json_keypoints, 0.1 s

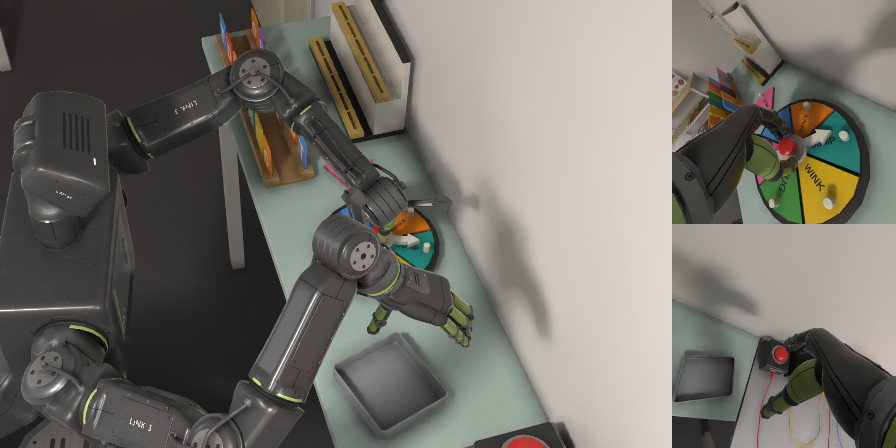R 533 -218 322, 0 0 -100, 100 0 0, 96, tips 15 -12 123, 21 106 124, 4 106 125, -13 107 122, -28 104 102. L 537 177 57, 0 1 -100, -3 -100 -1, 37, tips 15 -21 124, 24 -74 125, 6 -73 125, -10 -40 59, -22 -41 53. Camera 340 -1017 1478, 6 65 -76, 100 -7 2
{"right": {"points": [533.6, -218.2, 442.3, 475.4, -218.2, 322.4, 591.4, -218.2, 322.2], "thumb": [15.0, -12.0, 123.1], "index": [21.1, 105.6, 124.2], "middle": [3.9, 106.2, 125.3], "ring": [-12.6, 106.7, 121.6], "little": [-28.2, 104.3, 102.2]}, "left": {"points": [536.8, 176.6, 176.9, 536.0, 148.8, 56.7, 537.6, 206.0, 57.1], "thumb": [15.1, -21.3, 123.7], "index": [23.8, -73.9, 124.9], "middle": [5.7, -73.2, 125.2], "ring": [-10.1, -40.4, 58.9], "little": [-22.1, -41.2, 53.4]}}

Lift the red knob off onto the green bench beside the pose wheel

{"right": {"points": [533.8, -217.9, 441.9, 475.6, -218.1, 322.0, 591.6, -218.1, 321.9]}, "left": {"points": [537.2, 177.7, 177.0, 522.2, 151.6, 57.1, 550.4, 203.4, 56.8], "thumb": [15.2, -20.2, 123.7], "index": [23.7, -73.2, 124.9], "middle": [5.7, -73.7, 125.2], "ring": [-10.1, -40.2, 62.6], "little": [-21.1, -39.0, 58.2]}}
